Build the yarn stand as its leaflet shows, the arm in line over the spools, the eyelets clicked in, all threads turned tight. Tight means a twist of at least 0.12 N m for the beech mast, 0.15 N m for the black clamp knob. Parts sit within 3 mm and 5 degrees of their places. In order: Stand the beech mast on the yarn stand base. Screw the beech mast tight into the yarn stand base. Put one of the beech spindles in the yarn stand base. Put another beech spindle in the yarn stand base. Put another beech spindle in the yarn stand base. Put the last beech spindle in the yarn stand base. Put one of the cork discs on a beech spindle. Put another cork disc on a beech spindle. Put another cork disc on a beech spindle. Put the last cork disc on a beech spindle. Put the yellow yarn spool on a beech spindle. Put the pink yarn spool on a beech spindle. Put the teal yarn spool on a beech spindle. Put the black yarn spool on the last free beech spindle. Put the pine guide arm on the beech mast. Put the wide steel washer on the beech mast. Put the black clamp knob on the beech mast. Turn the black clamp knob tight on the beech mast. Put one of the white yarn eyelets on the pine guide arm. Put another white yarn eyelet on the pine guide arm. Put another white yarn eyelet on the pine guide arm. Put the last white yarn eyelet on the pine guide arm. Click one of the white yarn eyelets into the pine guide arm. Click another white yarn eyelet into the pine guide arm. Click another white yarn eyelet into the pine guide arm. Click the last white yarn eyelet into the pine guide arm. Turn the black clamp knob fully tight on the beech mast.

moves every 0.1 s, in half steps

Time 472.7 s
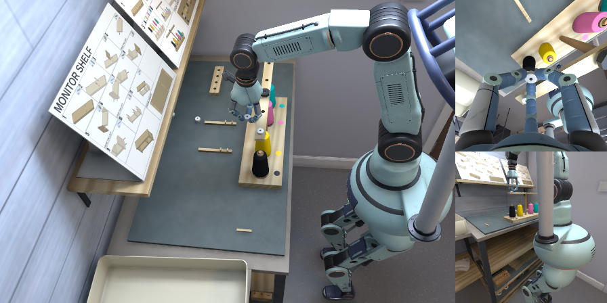C553 R502732459499600500597501523016t500484646i514508646m486508646e581646436

R566454538502504496500
R559478530502504496500
R542506518501504498500
R524518509
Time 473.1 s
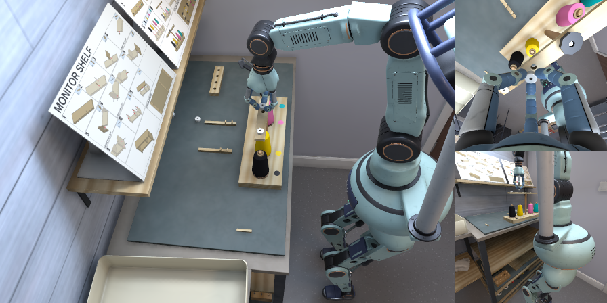C553 R513729464500600500598500521016t500484646i514508646m486508646e591643434

hold
hold
hold
hold
R497510505
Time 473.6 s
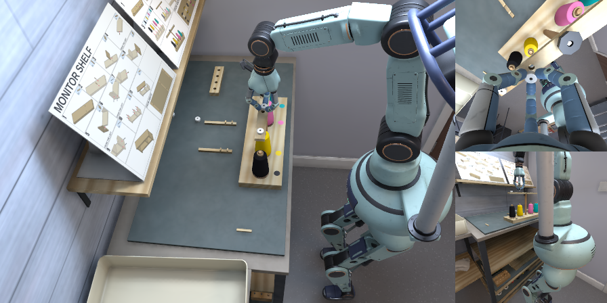C553 R514730465500600500598500520016t500484646i514508646m486508646e592643434

R494518508
R495516506
R499510502
R501510498
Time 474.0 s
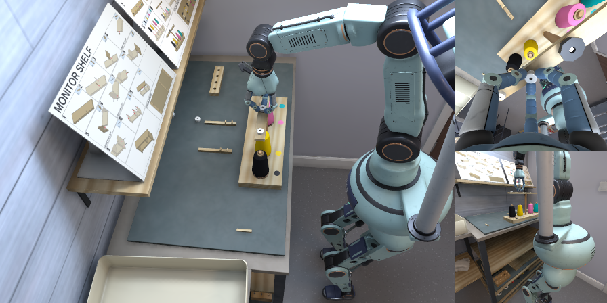C553 R513733466500600500598500520016t500484646i515508646m486508646e590644435

R501510498
hold
hold
hold
Rt500504498i496497498m504497497
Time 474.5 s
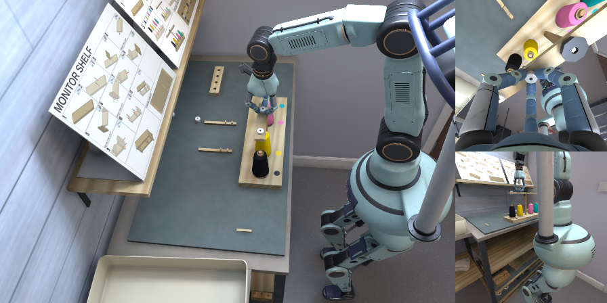C553 R513735465500600500598500520016t500484646i515508646m486508646e590644435

R500498500t500501500i499500500m501500500
R499496502t500498500i502501500m498501500
R500492500t500496500i504502500m496502500
R500480500t500489500i509505500m490505500
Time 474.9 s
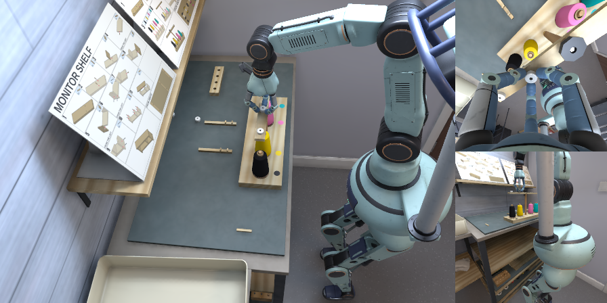C553 R513734466500600500598500520021t500481646i516509646m484509646e590644435

R500466500t500489500i509506500m490506500
R496464505498502499500t500492500
R486472511499504502500
R465498527498504508500
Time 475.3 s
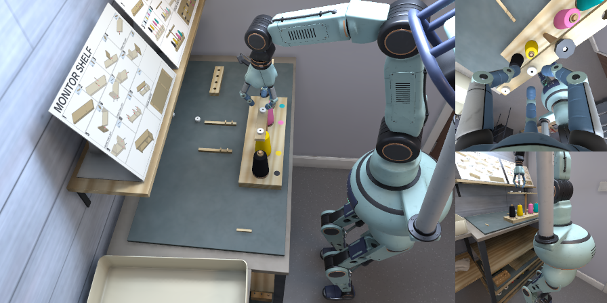C553 R510727467499600500598501519042t500471646i525514646m475515646e590644435

R447524546497506510500
R438544559498508513500
R437556563500508513500
R437562561500506513500
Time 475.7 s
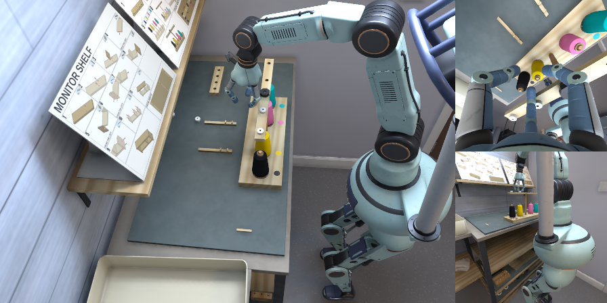C553 R499735478491600499599509514043t500471646i525515646m474515646e579648441

R437566561502506514500
R437566561502508514500
R438566559502510514500
R438568559502512514500
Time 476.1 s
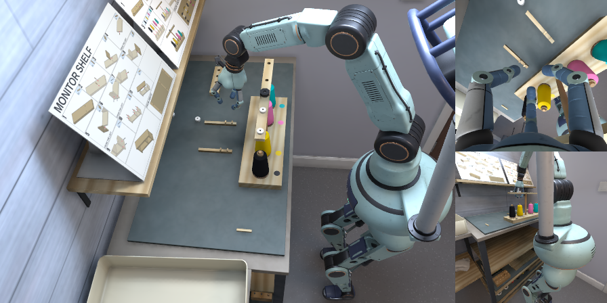C553 R485749491482598500598518508043t500471646i525515646m474515646e566655450

R437568558502512514500
R436566556502512514500
R436566554501512512500
R434568550500514513500
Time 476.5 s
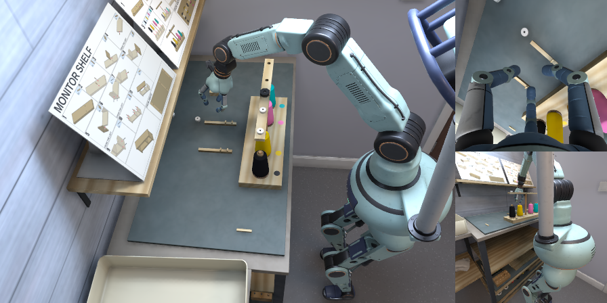C553 R469766505473596502596527498043t500471646i525515646m474515646e554667460

R433570548500514513500
R434572541501514512500
R437572534499514511500
R451564523498510508500
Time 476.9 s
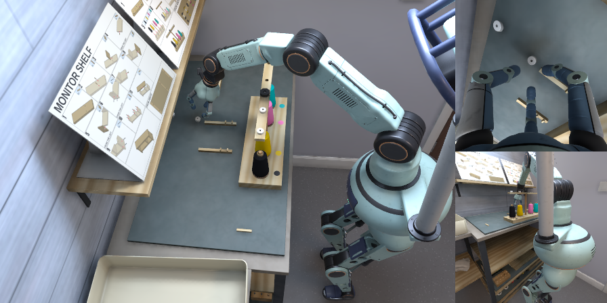C553 R455782514466594504593534488043t500471646i525515646m474515646e543682468

R468552511500506504500
R483528503
hold
R500500500
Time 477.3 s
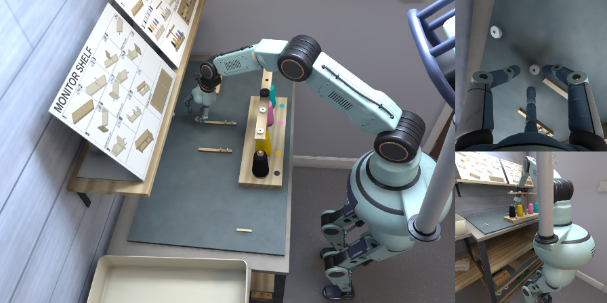C553 R451787514465594505593535486043t500471646i525515646m474515646e539689470

hold
R500502500
R493510501
R487520505
